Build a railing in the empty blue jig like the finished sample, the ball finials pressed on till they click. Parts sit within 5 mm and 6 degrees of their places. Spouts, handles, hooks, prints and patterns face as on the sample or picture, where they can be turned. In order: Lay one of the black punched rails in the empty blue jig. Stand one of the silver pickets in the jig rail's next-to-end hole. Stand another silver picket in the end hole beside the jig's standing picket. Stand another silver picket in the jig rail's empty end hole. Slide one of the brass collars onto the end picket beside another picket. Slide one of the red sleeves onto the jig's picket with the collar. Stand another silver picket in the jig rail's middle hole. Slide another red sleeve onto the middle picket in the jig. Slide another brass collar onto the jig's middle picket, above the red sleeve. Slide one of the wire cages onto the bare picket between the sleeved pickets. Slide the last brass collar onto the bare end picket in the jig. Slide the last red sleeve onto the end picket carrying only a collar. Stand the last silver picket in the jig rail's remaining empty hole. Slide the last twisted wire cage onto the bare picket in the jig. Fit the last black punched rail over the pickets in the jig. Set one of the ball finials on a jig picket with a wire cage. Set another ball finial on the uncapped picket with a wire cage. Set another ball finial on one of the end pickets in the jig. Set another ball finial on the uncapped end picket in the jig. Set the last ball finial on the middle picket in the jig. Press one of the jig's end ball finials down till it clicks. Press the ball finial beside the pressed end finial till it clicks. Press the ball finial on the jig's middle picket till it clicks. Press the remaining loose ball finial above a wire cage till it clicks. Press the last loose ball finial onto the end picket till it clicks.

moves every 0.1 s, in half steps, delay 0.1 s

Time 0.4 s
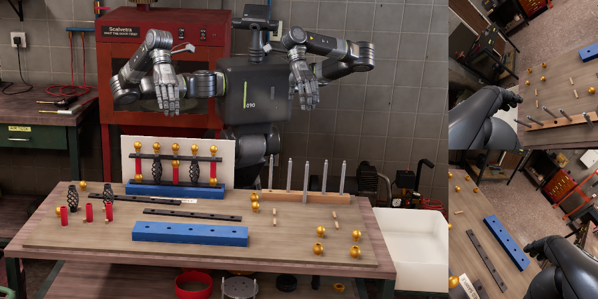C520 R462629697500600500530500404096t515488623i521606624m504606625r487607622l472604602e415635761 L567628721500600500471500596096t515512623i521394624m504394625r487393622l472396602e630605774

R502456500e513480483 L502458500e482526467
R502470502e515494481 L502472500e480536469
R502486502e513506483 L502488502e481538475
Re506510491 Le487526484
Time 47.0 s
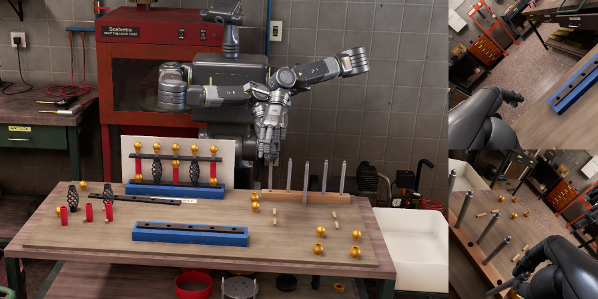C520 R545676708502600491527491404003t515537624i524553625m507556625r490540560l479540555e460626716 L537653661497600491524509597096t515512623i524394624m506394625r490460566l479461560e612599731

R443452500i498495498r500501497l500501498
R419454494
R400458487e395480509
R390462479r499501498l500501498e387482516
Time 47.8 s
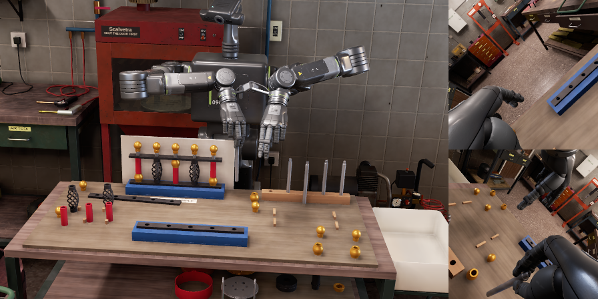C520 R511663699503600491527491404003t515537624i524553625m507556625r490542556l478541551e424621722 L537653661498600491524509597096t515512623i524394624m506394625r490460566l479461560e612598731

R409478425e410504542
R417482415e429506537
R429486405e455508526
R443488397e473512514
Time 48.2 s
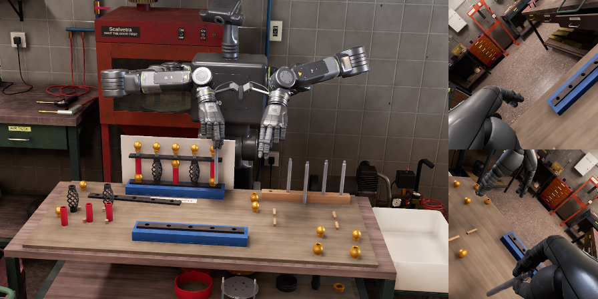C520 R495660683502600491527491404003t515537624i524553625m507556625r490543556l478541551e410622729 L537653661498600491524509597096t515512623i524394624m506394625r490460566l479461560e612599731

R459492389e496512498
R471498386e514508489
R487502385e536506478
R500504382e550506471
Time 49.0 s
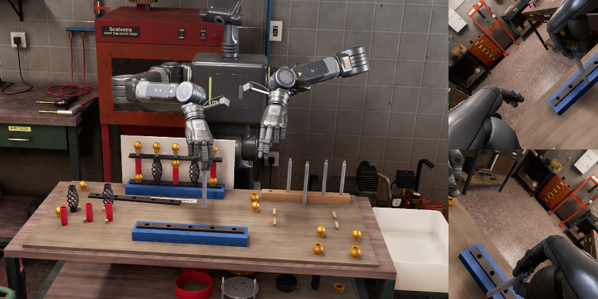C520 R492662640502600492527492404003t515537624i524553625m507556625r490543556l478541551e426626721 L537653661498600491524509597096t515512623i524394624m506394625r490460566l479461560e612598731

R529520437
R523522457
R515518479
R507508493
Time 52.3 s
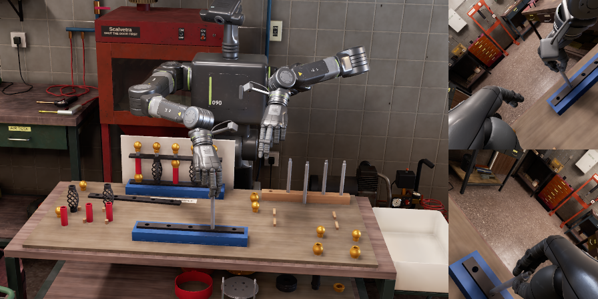C520 R497677630502600491527491404003t516537624i524554625m506555625r490543556l478541551e437633718 L537653661498600491524509597096t515512623i524394624m506394625r490460566l479461560e612598731

R499508503
R499508503
R501508502
hold
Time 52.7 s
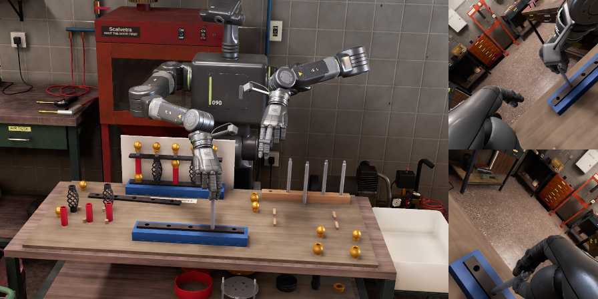C520 R497678630502600491527491404003t516537624i524554625m506555625r490543556l478541551e437634718 L537653661498600491524509597096t515512623i524394624m506394625r490460566l479461560e612598731

R499500503
hold
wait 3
Rt499508497i499497499m499495497 L509498518500506500500t500493501i500503501m500503500
Rt500503499i500499500m500498499 L522502538500512500500t500487501i500508501m500509500
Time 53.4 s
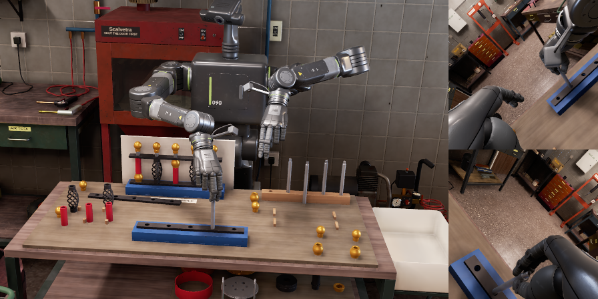C520 R497679630502600491527491404003t516537624i524554625m506555625r490543556l478541551e437634717 L537653661498600491524509597096t515512623i524394624m506394625r490460566l479461560e613599731

R499496503t500499500i500501500m500501500 L539506563498520501500t500485501i500511501m500512500
R500492504t500499500i500501500 L547514579498528501500t500487500i500512500m500512500
R499476503t500498500i500502500m500502500 L555520588500536500500t500487500i500511500m500512500
R499458503t500498500i500502500m500502500 L555526593502542499500t500486500i500512500m500512500
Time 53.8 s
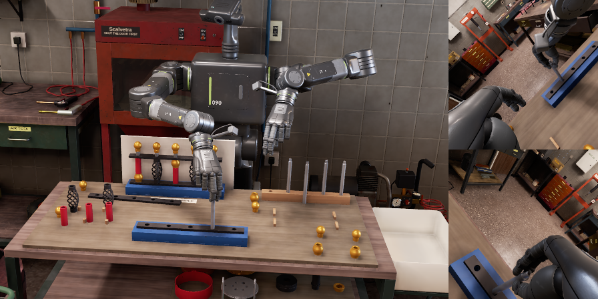C520 R497678630502600491527491404006t516535625i524556626m506557625r490543556l478541551e437633717 L545655673496600491538510592072t515495624i524408625m506408625r490460566l479461560e626605742

R500440504t500495500i500507500m500506500r500499501l500499501 L555530593500544500500t500492500i500512500m500512500e577558589
R506432513t500494500i500509500m500508500r500499502l500499504 L555534593500542500500t500495500i500510500m500506500e567560593
R520438532500494500500m500506500r500498506l500499503 L552538588500536500500t500498500i500505500m500505500
R538452554500488500500r500499504l501499506 L547540579502530499500t500499500i500501500m500501500
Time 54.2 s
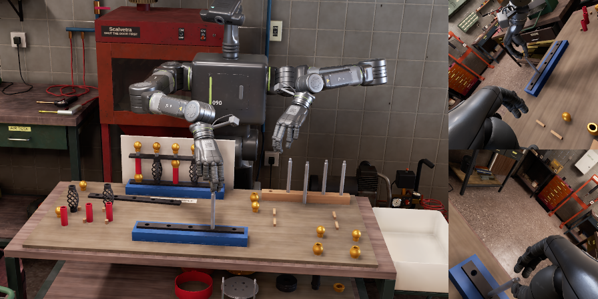C520 R498668631502600491527491404019t516530625i524563626m506564625r490542558l478540553e437628718 L556661690494599492561510578048t515484624i524422626m506420625r490460566l479461560e640616759

R555476577500480500500t499499500i499501500r500499507e483486503 L533542560502518499500t501494499i500502499m500504499r500500498l500500498
R564490587500476500500r500499505l501499504e482492504 L521536537t500501500i500501500m500501500r500500499l500499500e517534539
R568508594502470499500r500499503e486500504 L507524519t500497500i500503500m500503500l500500499e507514519
R570512593502466499500r500500501 Lt500502501i500500501m500501501r500500501l500500501
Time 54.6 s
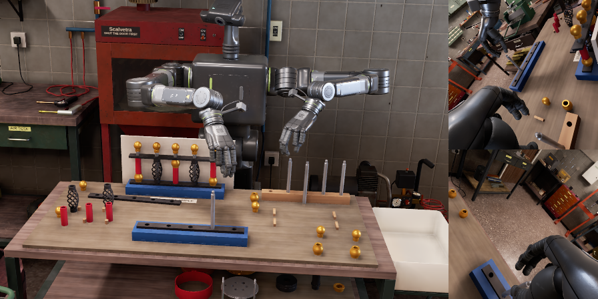C520 R511664647504600491542490410022t515528625i523565626m506565625r490540565l479539559e434626718 L562669700493600493569510571043t515482624i524424625m506423625r490460565l479461559e644624768

R568526594502464499500r500500501 Lt500501500
R570530593500466500500 Li500499500
R569534591500466500500
R568540590502468499500e514520496
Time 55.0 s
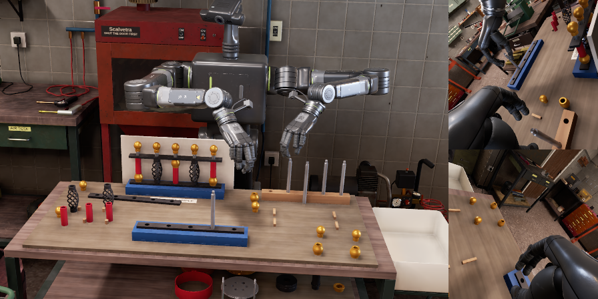C520 R523669662505600492559491420022t515528625i523565626m506565625r490540566l479539559e434630718 L562670700493600493569509571044t515483624i524424626m506424626r490460566l479461559e644624768

R559542579502474499500
R549542568500482500500
R535540549500490500500
R519534531
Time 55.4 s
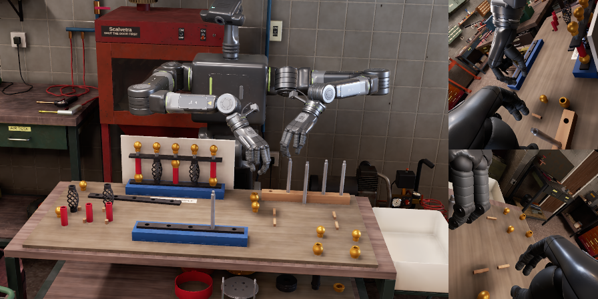C520 R534677677506600493571491430022t515528625i523565626m506565625r490540566l479539559e437634717 L562670700493600493569509572044t515483624i524424626m506424626r490460566l479461560e644624768

R506520513
hold
hold
hold
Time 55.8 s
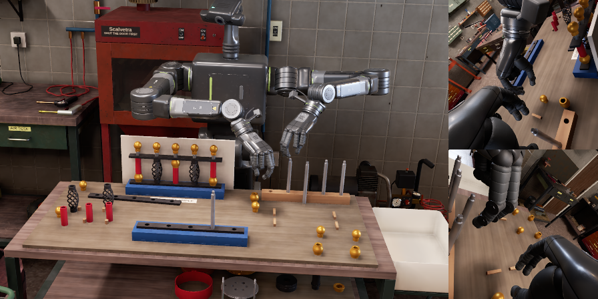C520 R536681679506600494571491430022t515528625i523565626m506565625r490540566l479539559e438636717 L562670700493600493569509572044t515483624i524424626m506424626r490460566l479461560e644624768

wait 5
L498510501t500495500i500505500m500506500
L497522499
L497536499i500505500m500506500
L496540500t500496500i500506500m500506500
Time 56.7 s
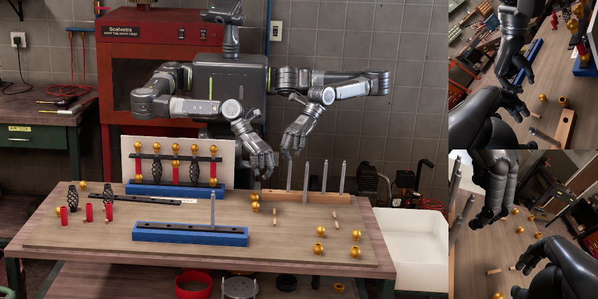C520 R536681679506600494571491430022t515528625i523565626m506565625r490540566l479539559e438636717 L562674700493600493569509572034t515479624i524428626m506430626r490460566l479461560e644625768

L497538502i500505500m500506500
L497528502t500496500i500506500m500506500
L498516501t500496500i500506500m500506500
Lt500496500i500506500m500506500
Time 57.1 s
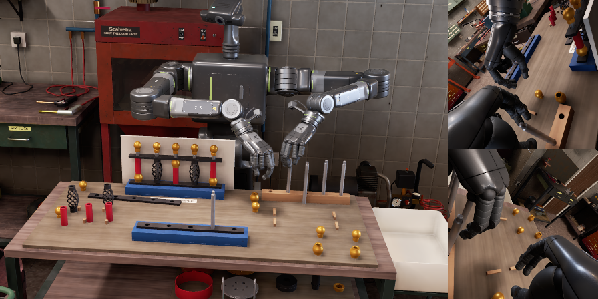C520 R536681679506600494571491430022t515528625i523565626m506565625r490540566l479539559e438636717 L562680700493600493569509571021t515474624i524437626m506438626r490460566l479461560e644626767

Lt500496500i500506500m500506500
Lt500496500i500506500m500506499
Lt500496500i500506500m500506499
Lt500495500i500506500m500506500
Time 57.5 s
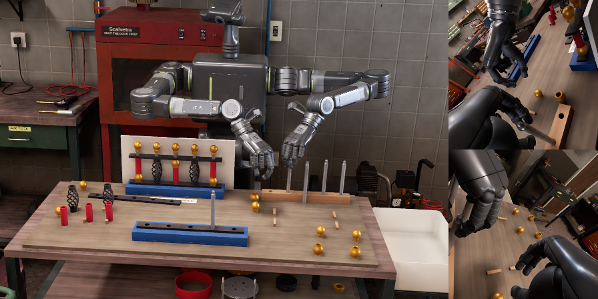C520 R536681679506600494571491430022t515528625i523565626m506565625r490540566l479539559e438636717 L562680700493600493569509572011t515470624i524443626m506445625r490460566l479461560e644626767

Lt500495500i500506500
Lt500495500i500505499m500503500
Lt500497499i499503499m500501499
Lt501493498i498504498m500503498r500500498l500500499
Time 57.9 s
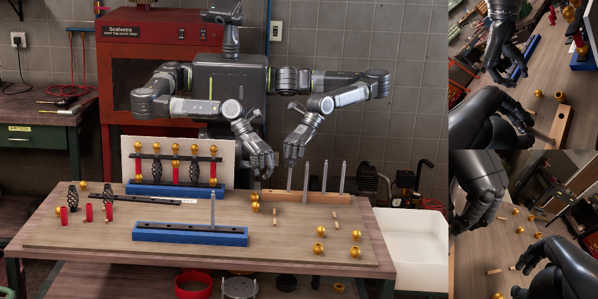C520 R536681679506600494571491430022t515528625i523565626m506565625r490540566l479539559e438636717 L562680700493600493569509572005t515467625i524447626m506448625r490460566l479461559e644626767

Lt502489496i498506497m500504497r500500497l501500497
hold
Lt501488497i498508498m500505498r500500497l501499497
R489492502 Li498508498r500500497
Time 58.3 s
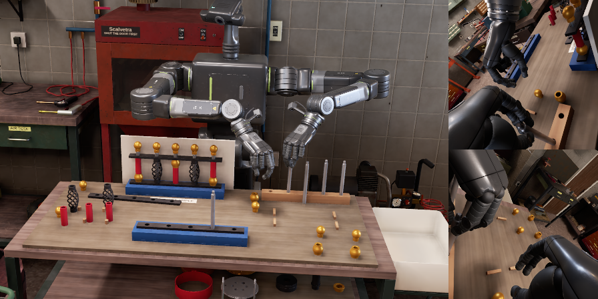C520 R536681679506600494571491430022t515528625i523565626m506565625r490540566l479539559e438636717 L562680700493600493569509572003t515466624i524447626m506449625r490460563l479461556e644626767

R476480503 Li498508497m499505498r500500497l500500498
R453468504 Lr500500497l500500498
R429460507
R408454508e417476526 Lt502489496r500499497l500499498
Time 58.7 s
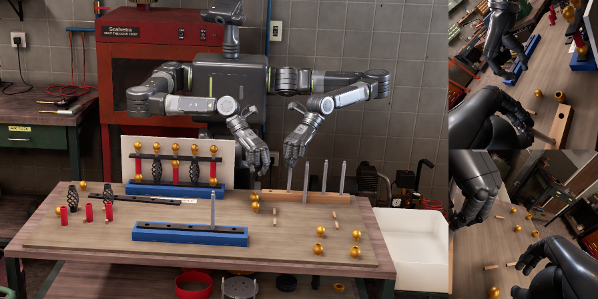C520 R528676679506600494571491430022t515528625i523565626m506565625r490540566l479539559e431634719 L562680700493600493569509572002t515466624i524447626m506450625r490460559l479460554e644626767

R395452509e406474535
R389450510e406474542 Le501496502
R386454510e406482549 Lr499499499l500499498
R386456510e413482554
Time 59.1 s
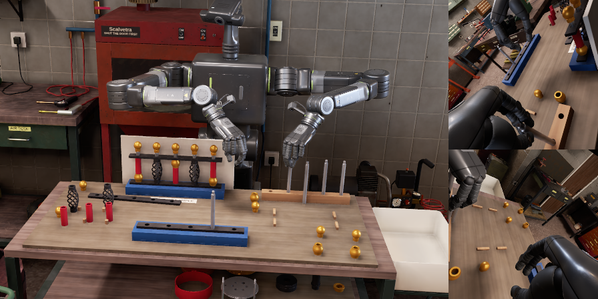C520 R508667681507600493571490430022t515528625i523565626m506565625r490540566l479539559e413629727 L562680700493600493569509571002t515466624i524447626m506450625r490459557l479459552e644625767

R383462509e414488558
R383462509e418490565 Lr500499499e497498499
R381472510e422500567
R381468510e428496573 Le500492500
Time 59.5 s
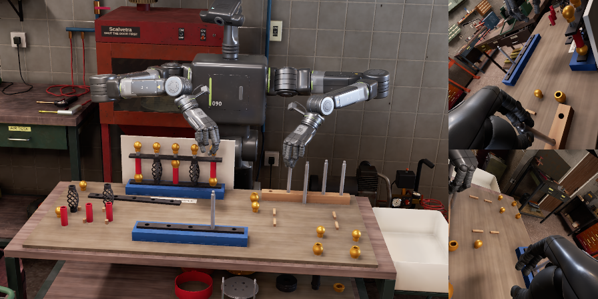C520 R486660682507600493571490430022t515528625i523565626m506565625r490540566l479539559e397627739 L562680700493600493569509572002t515465624i524447626m506450625r490458556l478458551e644626767

R379482510e433504575
R385488508e441504575
R392508508
R417516507
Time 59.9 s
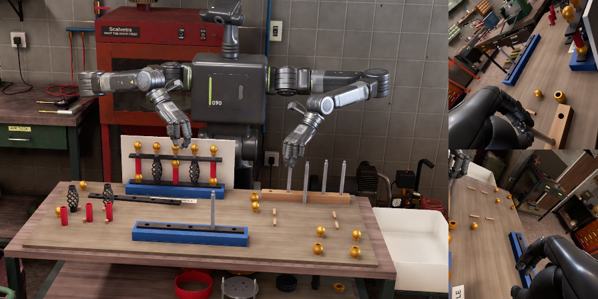C520 R465659684507600494571491430022t515528625i523565626m506565625r490540566l479539559e385629753 L561680700493600493569509571002t515465624i524447626m506450625r490458556l478458551e644625767

R447526505500500500500
R473526503
R489514502
hold
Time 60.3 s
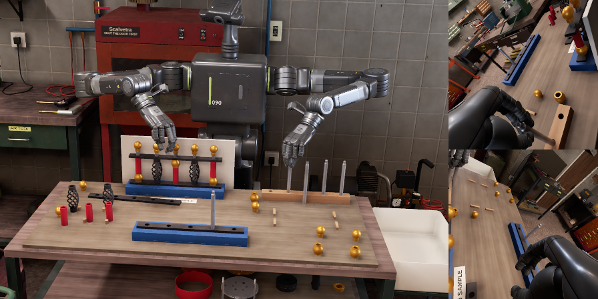C520 R457663685507600494571491431022t515528625i523565626m506565625r490540566l479539559e382631758 L561680700493600493569509572002t515465624i524447626m506450625r490458556l478458551e644625767

hold
hold
hold
R500500500 Lt503489497i498508497m500503499r500499500
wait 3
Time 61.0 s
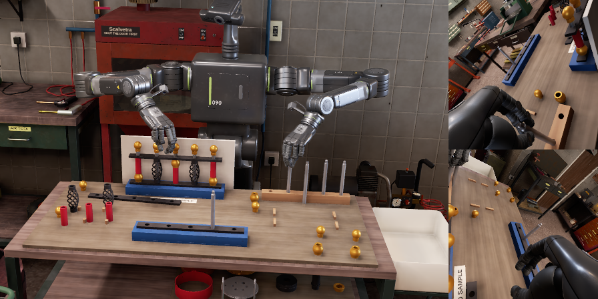C520 R457663685507600494571491431022t515528625i523565626m506565625r490540566l479539559e382631758 L561680700493600493569509572002t516465624i525447626m506450625r490457556l478458551e644625767

L498480501
L498462501
L497442499
L494436494
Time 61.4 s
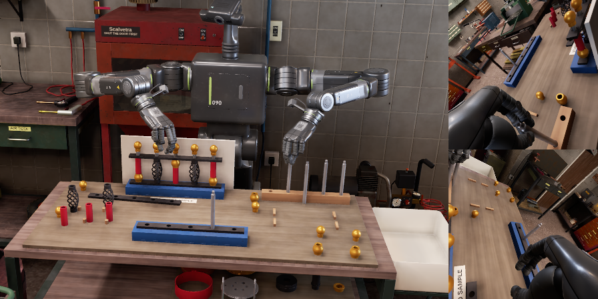C520 R457663685507600494571491430022t515528625i523565626m506565625r490540566l479539559e382631758 L561673700493600493569509572002t516465624i525447626m506450625r490457556l478458551e644624767

L481438474
L468444452500498500500
L451452429500496500500e460442421
L441460412500494500500e446436409
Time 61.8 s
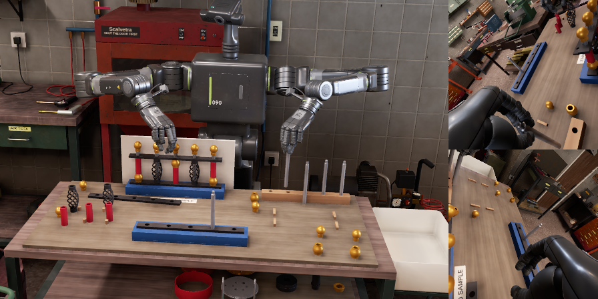C520 R457663685507600494571491431022t515528625i523565626m506565625r490540566l479539559e382631758 L556664692493600493568509572002t516465624i525447626m506450625r490457556l478458551e640617758

L434468405500494500500e434440405
L431474401500492500500e428450408
L430480400498492501500e421462410
L432484399498490501500e417470415
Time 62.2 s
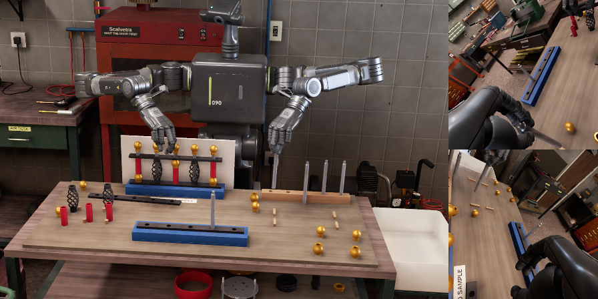C520 R457663684507600494571491430022t515528625i523565626m506565625r490540566l479539559e382631758 L543659673494600494565509575002t516465624i525447626m506450625r490457556l478458551e626607740

L433490400498490501500e413480420
L433494400498490501500e409488425
L433500400498492501500e403498428
L433504400497492499500
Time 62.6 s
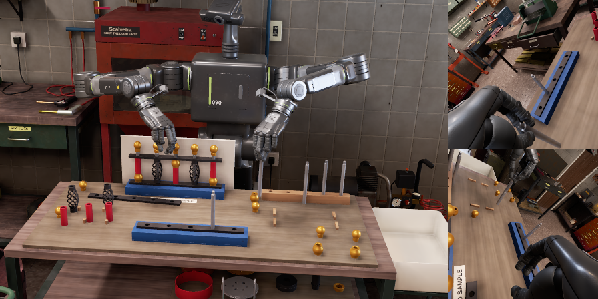C520 R457663684507600494571491430022t515528625i523565626m506565625r490540566l479539559e382631758 L529658651494600494560509579002t516465624i525447626m506450625r490457556l478458551e609604726

L436512401497492499500
L438516404497492499500
L445524416498494501500
L458528432498496501500
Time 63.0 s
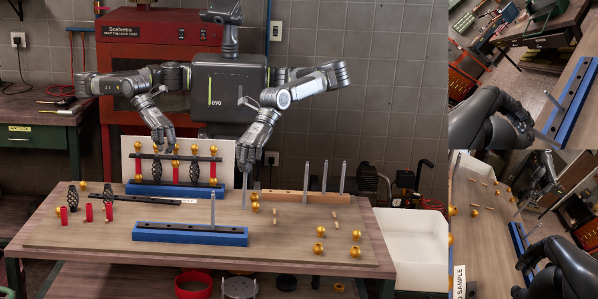C520 R457663684507600494571491430022t515528625i523565626m506565625r490540566l479539559e382631758 L518661636495600493557509582002t516465624i525447626m506450625r490457556l478458551e590609714

L474530455i497509496
L488528472
L497518488
hold
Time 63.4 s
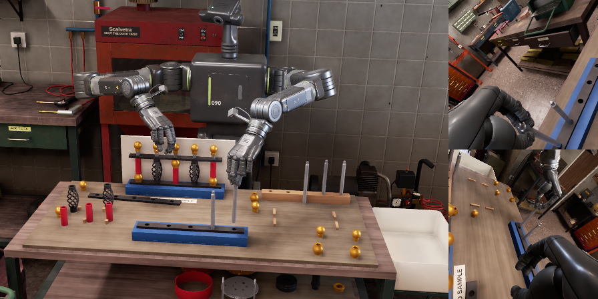C520 R457663684507600494571491430022t515528625i523565626m506565625r490540566l479539559e382631758 L514667629494600493556509582002t516465624i524447625m506450625r490457556l478458551e582615711

hold
hold
hold
hold
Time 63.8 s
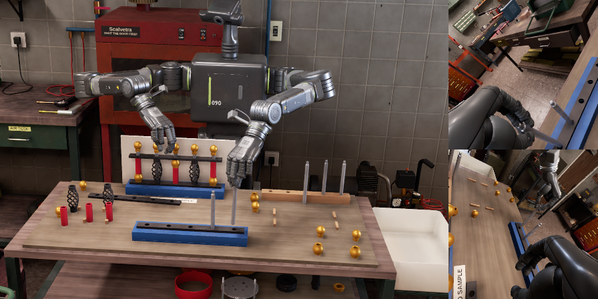C520 R457663684507600494571491430022t515528625i523565626m506565625r490540566l479539559e382631758 L514667628494600492556509582002t516465624i524447625m506450625r490457556l478458551e582615711

L505498504
L507498503
L507496503e498492501
Le494492499
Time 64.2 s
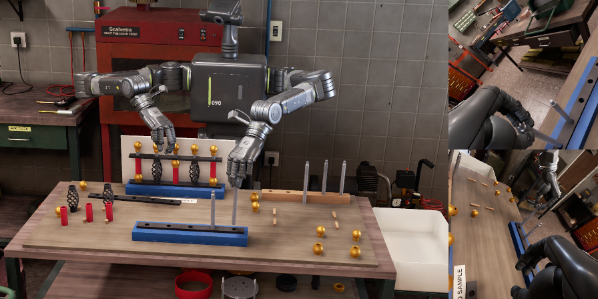C520 R457663684507600494571491430022t515528625i523565626m506565625r490540566l479539559e382631758 L514667629494600492556509582002t516465624i524447625m506450625r490457556l478458551e582615711

hold
hold
hold
L503500501
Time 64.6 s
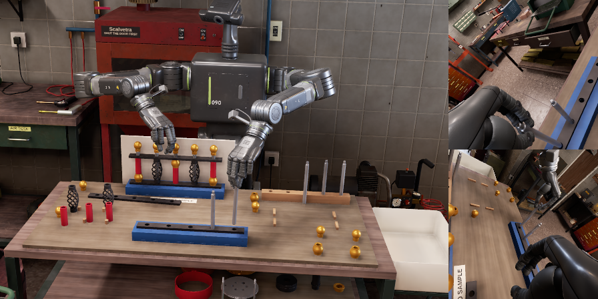C520 R457663684507600494571491430022t515528625i523565626m506565625r490540566l479539559e382631758 L514667629494600492556509582002t516465624i524447625m506450625r490457556l478458551e582614711

L503504501
L503506501
L503508501
L502506499
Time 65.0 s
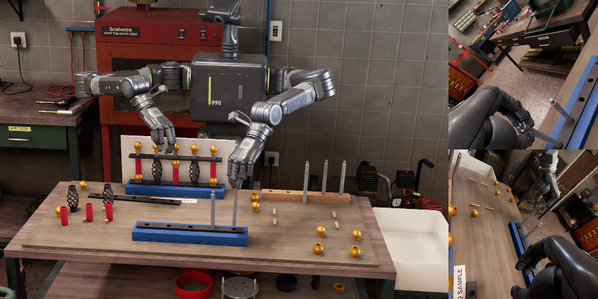C520 R457663684507600494571491430022t515528625i523565626m506565625r490540566l479539559e382631758 L514668628494600492556509582002t516465624i524447625m506450625r490457556l478458551e582615711

L502506499t501489497i497509497
L503506501
L504508502
L504510502
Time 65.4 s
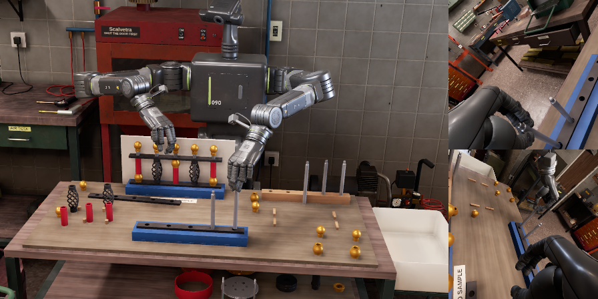C520 R457663684507600494571491431022t515528625i523565626m506565625r490540566l479539559e382631758 L514670628494600492556509582002t515465624i524447626m506450625r490457556l478458551e582616711

L502510503
L502510503
L502508503
L503508501
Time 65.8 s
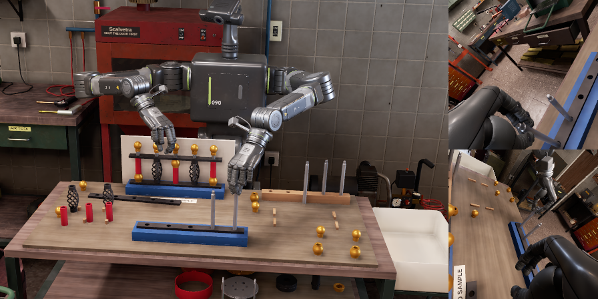C520 R457663684507600494571491430022t515528625i523565626m506565625r490540566l479539559e382631758 L514673628494600493556509582002t515465624i524447626m506450625r490457556l478458551e582617710

L503508501
L501508502
L500508504
L500508504
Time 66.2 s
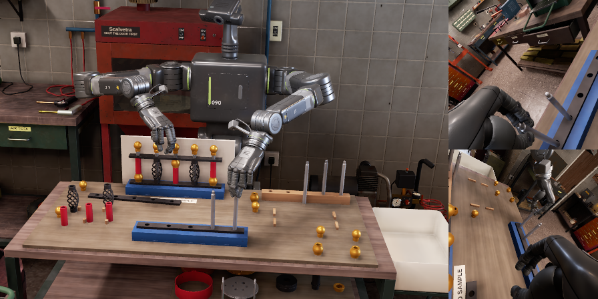C520 R457663684507600494571491430022t515528625i523565626m506565625r490540566l479539559e382631758 L514675628494600492556509582002t515465624i524447626m506450625r490457556l478458551e581618710

L502508503
L501508502
L501508502
L499508503
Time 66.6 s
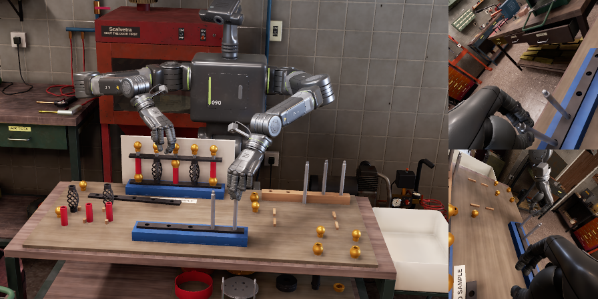C520 R457663684507600494571491430022t515528625i523565626m506565625r490540566l479539559e382631758 L514677628494600493556509582002t515465624i524447626m506450625r490457556l478458551e581619710

L499506503
L499506503
L501506502
L502504503
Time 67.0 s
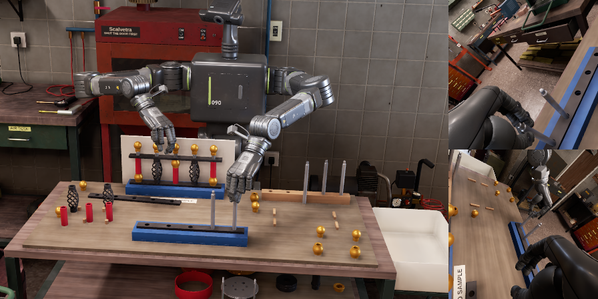C520 R457663684507600494571491430022t515528625i523565626m506565625r490540566l479539559e382631758 L514679628494600492556509582002t515465624i524447626m506450625r490457556l478458551e581620710

L502502503
hold
L503498501t501489496m500502499
hold
hold
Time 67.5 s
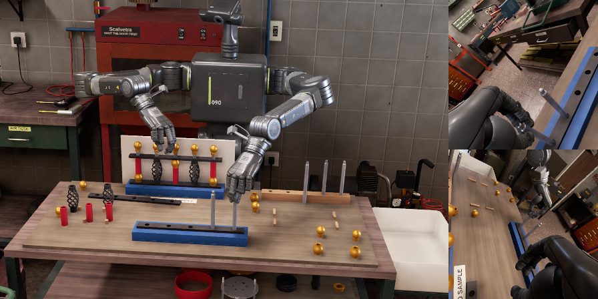C520 R457663684507600494571491430022t515528625i523565626m506565625r490540566l479539559e382631758 L514679628494600492556509582002t515465624i524447626m506450625r490457556l478458551e581620710

L502498503
hold
hold
R521496503t500497500i500503500m500504500 Lt501493498i499506497m500501499
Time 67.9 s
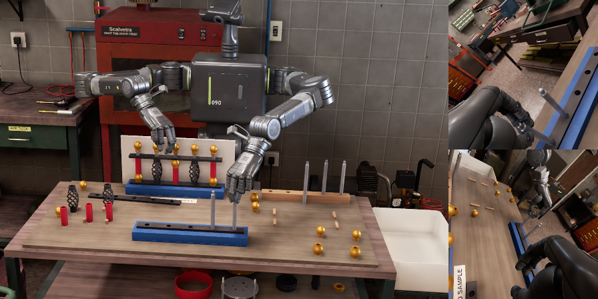C520 R457663684507600494571491431022t515528625i523565626m506565625r490540566l479539559e382631758 L514679628494600492556509582002t515465624i524447626m506450625r490457556l478458551e581620710

R543496504t500491500i500509500m500509500 L504496502t500498500i500501500m500501500
R572496507t500490500i500510500m500510500 L504494502t500501500i500499500m500499500
R593494510m500507500 L504490502t500501500i499499500m500498500
R609492512 L501476502t500502500i499498500m500498500
